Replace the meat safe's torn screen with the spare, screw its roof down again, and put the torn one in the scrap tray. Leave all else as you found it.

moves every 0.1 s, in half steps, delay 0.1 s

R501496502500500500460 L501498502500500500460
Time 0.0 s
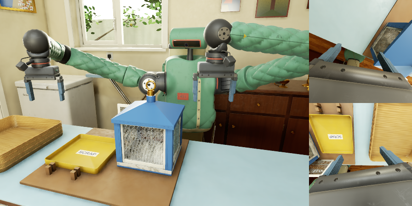C518 R394565445500600500400500504110e365529567 L549560421500600500400500504110e671522451

R510492502500504500460 L508490502500500500460
R521486499500510500460 L514480501500500500460
R542474496500520500460 L522468501500500500460
R563464493500532500469 L526462502500500500473
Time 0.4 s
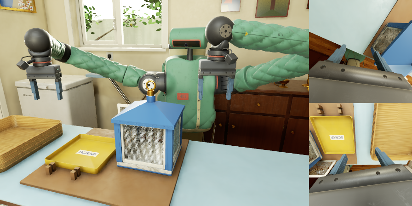C518 R400562444500600500401500516055e367524566 L552555421500600500400500504059e673521452

R580454491500540502500 L531456501
R587450488500544500500 L531456501
R592448485498546500500 L522464501
R590452487498546500500 L514478501
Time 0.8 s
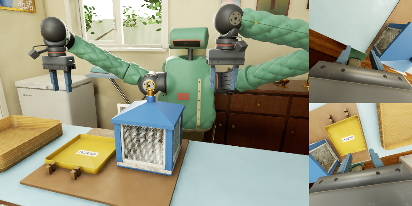C518 R417553441500600500410500544052e377504561 L557548421500600500400500504056e676519455

R587454488500546498500 L508488502
R592454487500548498500
R594456486498550500500e575412462
R596462486498550500500e571424462
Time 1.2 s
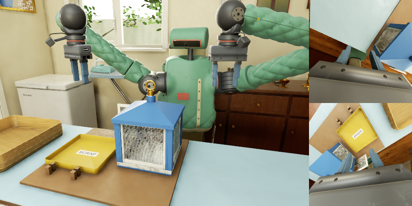C518 R436543438500600500432500574052e391485556 L558547421500600500400500504056e676518455

R598468486500548500500e544460447 L503496503
R598472485500550500500e520490433
R597480482499552498500e517498428
R598482485499554498500e527490430
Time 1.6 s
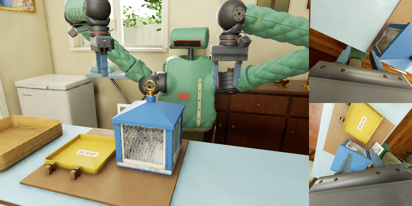C518 R458538434500600500464500593052e398479546 L558546421500600500400500504056e676518455

R602486485500554500500e526494424
R604492486500552500500e522504417
R600498485498552500500e521510414
R598500485499552498500e521514411
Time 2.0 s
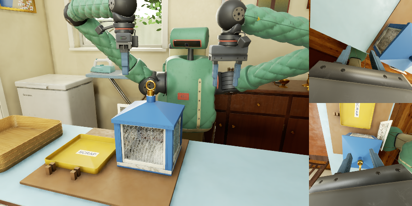C518 R480537430499600500504500600052e403479531 L558546421500600500400500504056e676518455

R583500487500544498500e521514421
R566500491500534498500e522512433
R542500496500522500500e514512452
R523498499498512500500e505514464
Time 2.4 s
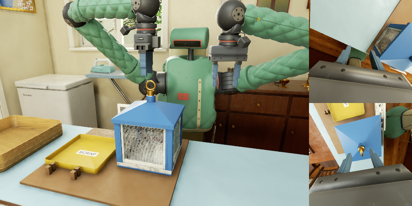C518 R494537427500600500530500595052e407481519 L558546421500600500400500504056e676518455

R512496503e500512473
R503496503
hold
hold
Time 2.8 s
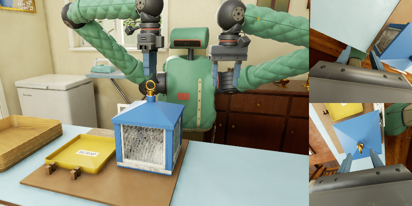C518 R496537427500600500532500595052e406482518 L558546421500600500400500504056e676518455

hold
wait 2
R503494505 L503496505
hold
L503496503
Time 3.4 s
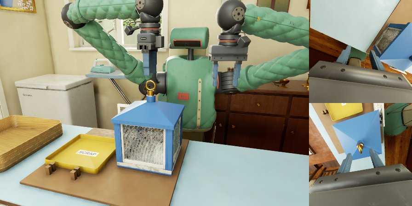C518 R496537428500600500532500595052e406482518 L558546421500600500400500504056e676518455

hold
hold
R504512501
R504530501
R502548500500498500500
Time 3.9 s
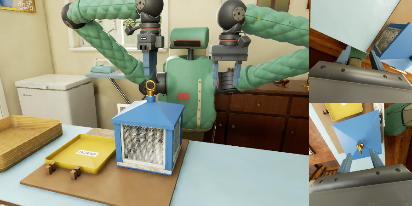C518 R496539427500600500532500595052e406482517 L558546421500600500400500504056e676518455

R502556500
R502540500500498500500
R503522503
R503506503
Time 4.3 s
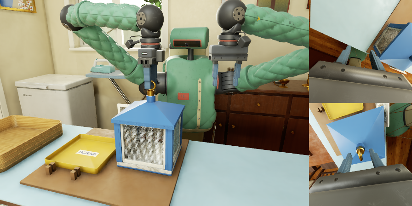C518 R496549427500600500531500595052e405484515 L558546421500600500400500504056e676518455

hold
R501498502500500500460
R502498500500500500460
R502498500500500500460
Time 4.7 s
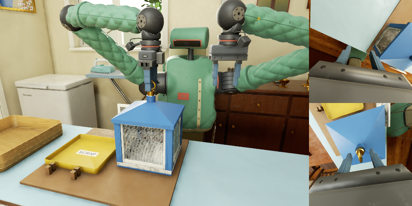C518 R496550427500600500531500595052e405484515 L558546421500600500400500504056e676518455

R501496502
R501496502500500500470
hold
hold
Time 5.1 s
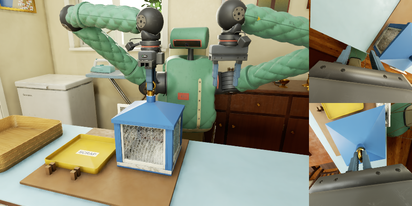C518 R496550427500600500531500595012e405484515 L558546421500600500400500504056e676518455

hold
hold
hold
R501498502500496500500
R501498502500482500500e497516479
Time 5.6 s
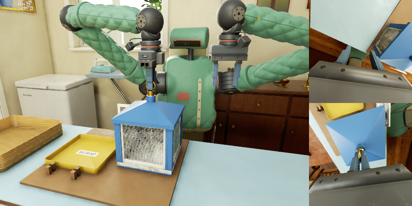C518 R496550427500600500529500596007e405485515 L558546421500600500400500504056e676518455

R501498502500466500500
R501498502500446500500
R501498502500432500500e489534469
R501496502500426500500
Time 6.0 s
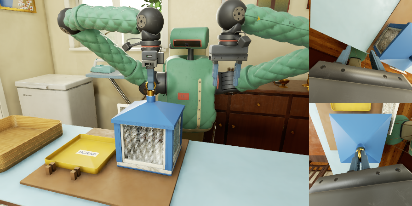C518 R496550427500600500492500600007e402490512 L558546421500600500400500504056e676518455

R501496502500428500500
R502496500500442500500e492528471
R502496500500456500537
R502498500500474500500
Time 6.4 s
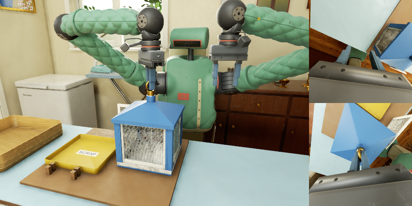C518 R496550427500600500450500586009e399495509 L558546421500600500400500504056e676518455

hold
R503496503
R503494505
R506494516
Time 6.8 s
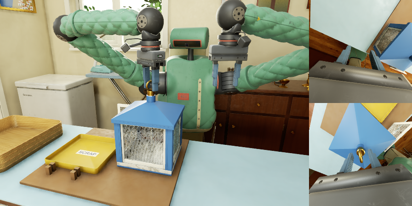C518 R496550427500600500446500584044e399495508 L558546421500600500400500504056e676518455

R512492528
R515492539500508500500
R514494544500516500500
R500496543500518500500e491502512
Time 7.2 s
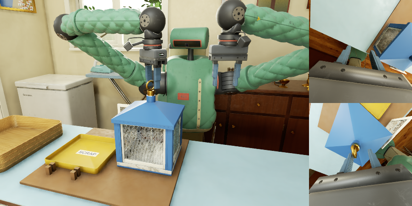C518 R498549434500600500451500587044e398494512 L558546421500600500400500504056e676518455

R481498535500518500500e482512516
R465498518500518500500e477514517
R456496502500518500500e481514512
R461496482500518500500e492510500
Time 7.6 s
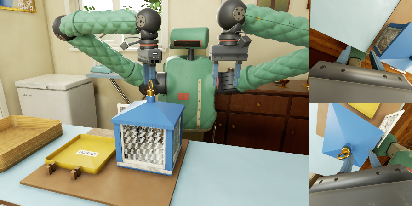C518 R492549438501600500463500593044e393496518 L558546421500600500400500504056e676518455

R472498473500516502500e502506490
R486498480500510502500
hold
hold
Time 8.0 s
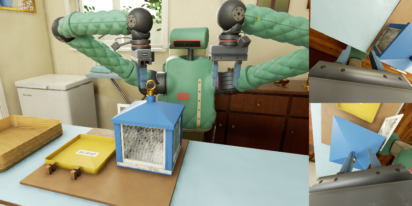C518 R487549434500600500471500596043e393497518 L558546421500600500400500504056e676518455

hold
hold
hold
R510496484500508500500
R522496470500516500500
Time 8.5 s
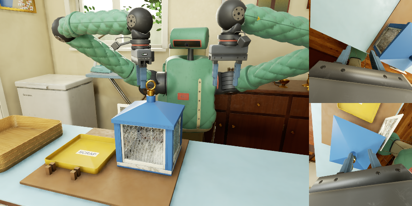C518 R488549434500600500472500596043e394496517 L558546421500600500400500504056e676518455

R537496474500518500500
R551496485500518500500
R554496505500518500500e538478470
R552496523498516500500e530480478 Le497500497
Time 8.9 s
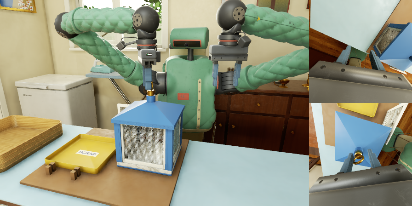C518 R496549428500600500485500599044e402490512 L558546421500600500400500504056e676518455

R535498535498516500500e516486494
R517496541500518500500
R494496542500518500500
R476496533500518500500
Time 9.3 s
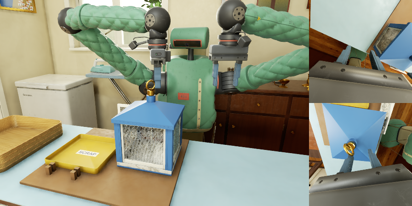C518 R502549436500600500498500600044e402487516 L558546421500600500400500504056e676517456

R460498519500518500500
R456498504500518500500
R463496485500518500500
R476496470500518500500
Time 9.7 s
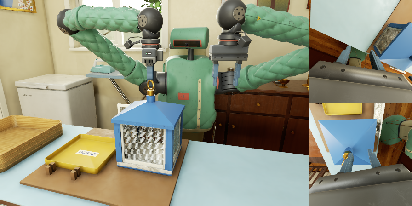C518 R493549438500600500512500599043e398489521 L558546421500600500400500504056e676517456

R499498463500518500500e520498468
R520498461500516500500e533490458
R539496468500518502500e546478455
R550496481500518502500e547476458
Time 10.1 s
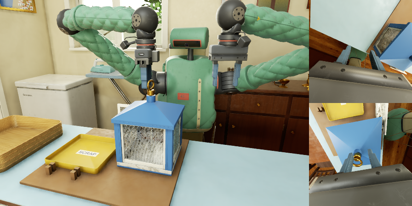C518 R495549429500600500527500596044e403486516 L558546421500600500400500504056e676518456

R556496499500518500500e535492459
R550496516500518500500e517506463
R529496532498516500500e504506484
R513496540498516500500
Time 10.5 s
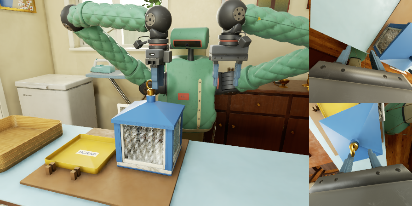C518 R504549431500600500540500592044e407485512 L558546421500600500400500504056e676517456

R492496543500518498500 L501496504
R475496537500518500500
R462498520500518500500
R458498504500518500500
